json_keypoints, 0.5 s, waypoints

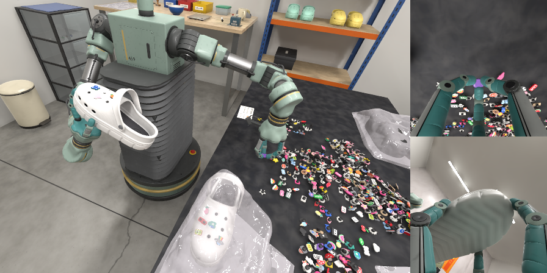R 469 98 233, -17 48 86, 87 -33 35, 117, tips 0 -64 148, 58 34 148, -59 34 148. L 255 626 67, 1 0 -100, -94 -34 -1, 11, tips 0 13 146, 12 -7 147, -13 -7 146. Camera 847 579 583, -73 -24 -64, -36 93 7
{"right": {"points": [489.2, 40.2, 130.0, 409.2, 120.3, 209.2, 529.0, 74.8, 257.7], "thumb": [0.0, -64.3, 147.7], "index": [58.3, 33.7, 147.6], "middle": [-58.8, 33.9, 147.6]}, "left": {"points": [254.4, 626.4, 186.8, 240.4, 621.0, 66.7, 269.8, 631.8, 66.9], "thumb": [0.0, 12.6, 146.0], "index": [11.8, -7.1, 146.5], "middle": [-12.8, -6.8, 146.0]}}

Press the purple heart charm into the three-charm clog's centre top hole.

{"right": {"points": [486.8, 66.3, 128.7, 412.9, 143.3, 210.7, 519.2, 102.2, 254.3], "thumb": [-2.0, -29.3, 144.7], "index": [26.4, 16.5, 145.9], "middle": [-13.6, 2.1, 140.6]}, "left": {"points": [280.4, 567.0, 289.4, 274.8, 560.2, 169.3, 294.1, 565.6, 169.7], "thumb": [0.0, 7.4, 143.4], "index": [2.7, -1.4, 141.7], "middle": [-3.8, -3.8, 141.0]}}
